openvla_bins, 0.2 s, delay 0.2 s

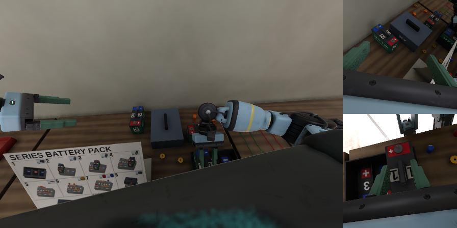R 148 198 460, 5 100 7, -100 5 -7, 40. L -339 -10 376, 64 -1 77, 62 60 -51, 110. Base. Camera 612, 0 -66 -75

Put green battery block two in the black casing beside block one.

105 107 132 128 147 150 105 128 128 128 128 128 128 255 128 128 128
